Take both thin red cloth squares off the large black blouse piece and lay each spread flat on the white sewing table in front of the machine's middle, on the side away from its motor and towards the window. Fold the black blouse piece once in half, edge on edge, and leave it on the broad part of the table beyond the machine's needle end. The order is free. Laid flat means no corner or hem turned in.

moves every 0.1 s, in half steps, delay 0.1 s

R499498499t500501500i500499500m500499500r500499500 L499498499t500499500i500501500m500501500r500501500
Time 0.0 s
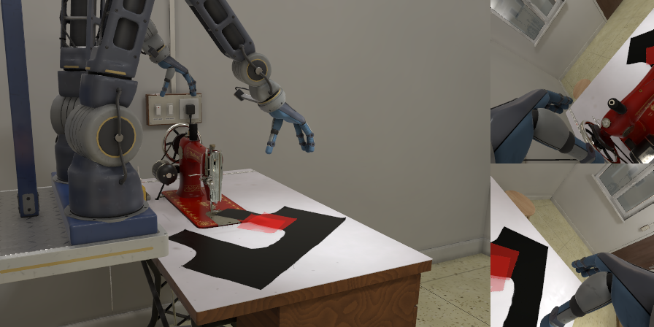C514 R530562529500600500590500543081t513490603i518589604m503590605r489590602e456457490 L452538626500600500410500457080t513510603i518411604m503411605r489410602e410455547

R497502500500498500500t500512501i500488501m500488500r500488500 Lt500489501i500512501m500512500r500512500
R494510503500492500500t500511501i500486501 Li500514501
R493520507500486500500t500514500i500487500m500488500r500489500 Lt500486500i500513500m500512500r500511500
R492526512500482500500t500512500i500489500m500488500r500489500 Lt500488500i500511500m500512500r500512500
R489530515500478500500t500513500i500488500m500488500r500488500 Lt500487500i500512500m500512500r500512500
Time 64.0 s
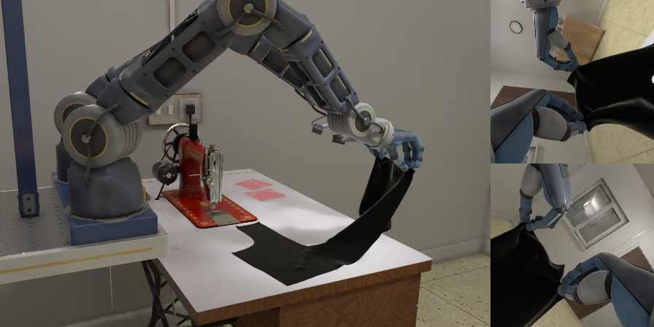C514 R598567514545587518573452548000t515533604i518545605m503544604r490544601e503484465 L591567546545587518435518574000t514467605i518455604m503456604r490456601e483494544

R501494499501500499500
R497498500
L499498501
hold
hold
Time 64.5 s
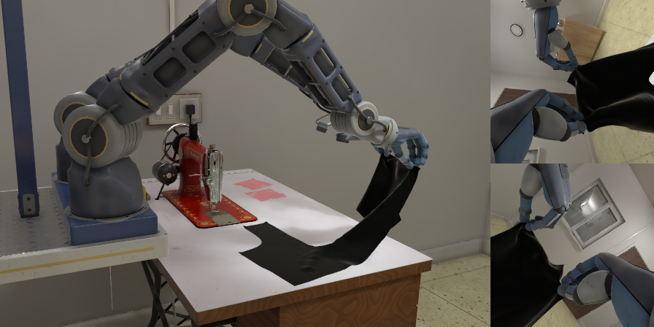C514 R599565514547586518573451547000t515533604i518545605m503544604r490544601e503484465 L593565545546587518436518575000t514467605i518455604m503456604r490456601e483496543

hold
hold
hold
hold
hold
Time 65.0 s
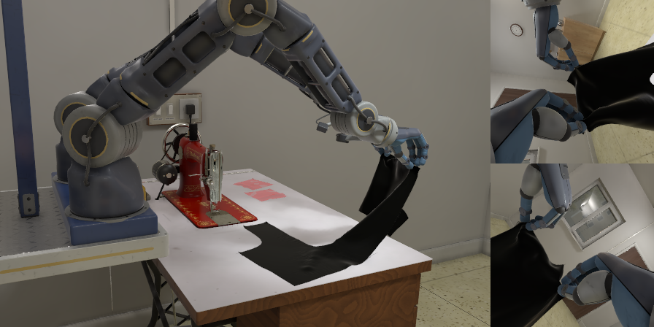C514 R599565514547587518573451547000t515533604i518545605m503544604r490544601e503484465 L593565545546587518436518575000t514467605i518455604m503456604r490456601e483496543

hold
hold
hold
hold
hold
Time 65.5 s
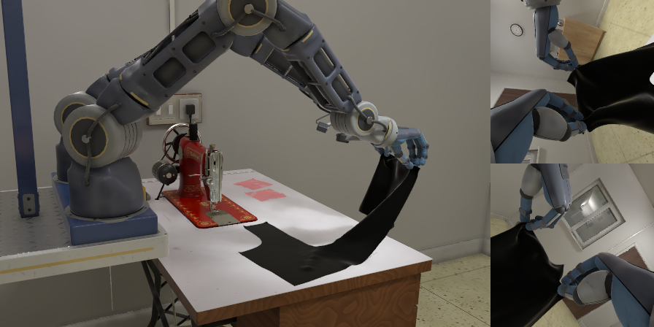C514 R599565514547587518573451547000t515533604i518545605m503544604r490544601e503484465 L593565545546587518436518575000t514467605i518455604m503456604r490456601e483496543

hold
hold
hold
hold
hold
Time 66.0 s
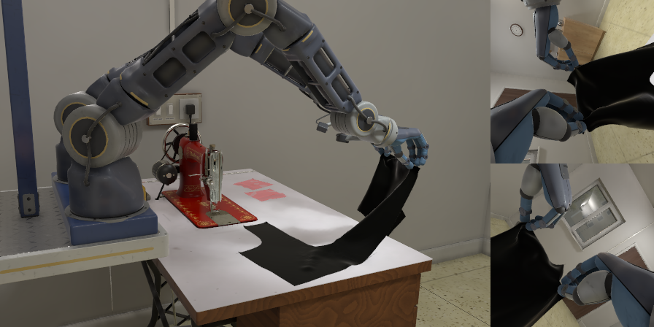C514 R599565514547587518573451547000t515533604i518545605m503544604r490544601e503484465 L593565545546587518436518575000t514467605i518455604m503456604r490456601e483496543

hold
hold
hold
hold
hold
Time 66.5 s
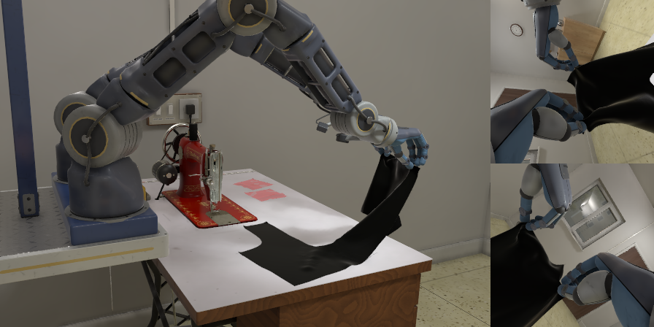C514 R599565514547587518573451547000t515533604i518545605m503544604r490544601e503484465 L593565545546587518436518575000t514467605i518455604m503456604r490456601e483496543

hold
hold
hold
hold
hold
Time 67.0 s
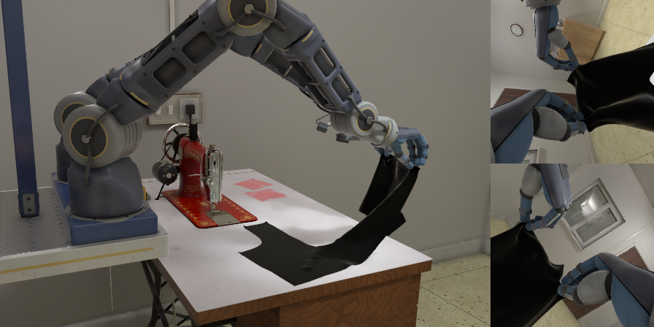C514 R599565514547587518573451547000t515533604i518545605m503544604r490544601e503484465 L593565545546587518436518575000t514467605i518455604m503456604r490456601e483496543

hold
hold
hold
hold
hold
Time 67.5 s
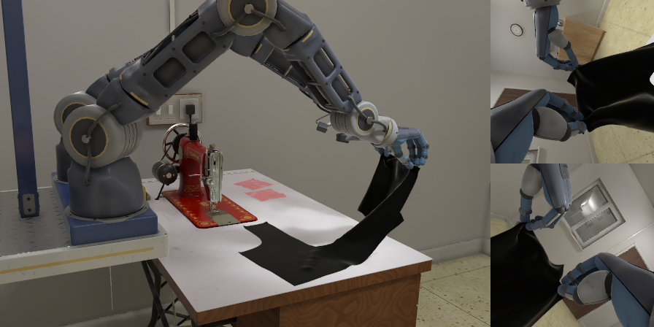C514 R599565514547587518573451547000t515533604i518545605m503544604r490544601e503484465 L593565545546587518436518575000t514467605i518455604m503456604r490456601e483496543

hold
hold
hold
hold
L497500500
R497504500499496501500 L493508502499496501500
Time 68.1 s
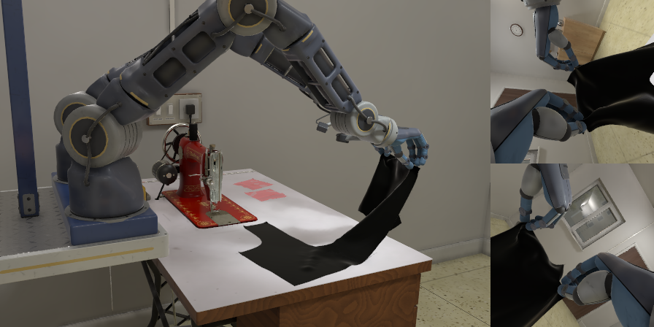C514 R599565514547587518573451547000t515533604i518545605m503544604r490544601e503484465 L593565545546587518436518575000t514467605i518455604m503456604r490456601e483496543

R493512502497492503500 L487522505499490504500
R490526505496484504500 L476544508498484509500
R485538508494478503500 L465562508496478510500
R480550506492472506500 L448566501498482511500e494492497
R475552504493470507500 L430560484499492513500
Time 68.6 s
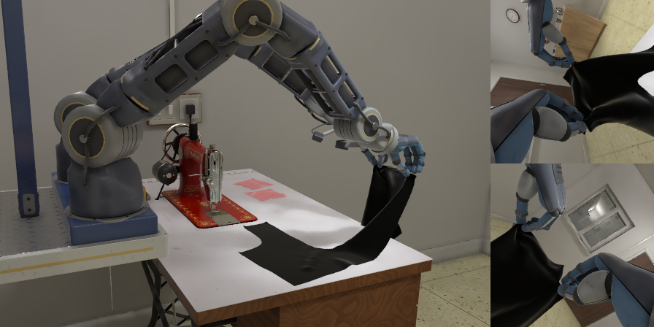C514 R598571514542588520569454556000t515533604i518545605m503544604r490544601e506489460 L588575547539589521427516566000t514467605i518455604m503456604r490456601e483495544

R464550491495474506500 L419544466503506511500
R450546484495482506500 L413530458506516508500
R435542473496490504500 L413522452506520508500
R425536463497496503500 L413524450505520507500
R422532458497500503500 L415524451505518507500
